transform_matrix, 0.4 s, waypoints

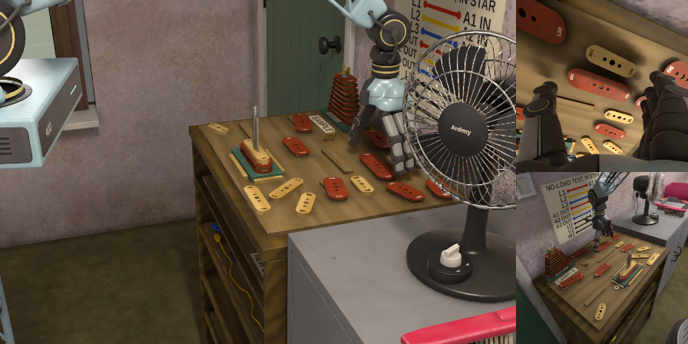R 811 315 59, 1 -2 -100, 48 -87 2, 152, tips 0 -92 176, 30 90 178, 0 90 178, -30 90 178. Camera 443 -1026 642, 6 90 -42, 100 -7 -1
matrix: 0.875 0.484 0.008 0.811 0.484 -0.875 -0.017 0.315 -0.001 0.018 -1.000 0.059; gripper: 0.152; thumb: 0.000 -0.092 0.176; index: 0.030 0.090 0.178; middle: 0.000 0.090 0.178; ring: -0.030 0.090 0.178

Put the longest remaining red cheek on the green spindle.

matrix: 0.958 0.288 0.004 0.811 0.288 -0.958 -0.011 0.317 0.001 0.012 -1.000 0.058; gripper: 0.148; thumb: 0.000 -0.087 0.176; index: 0.030 0.085 0.178; middle: 0.000 0.085 0.178; ring: -0.030 0.085 0.178
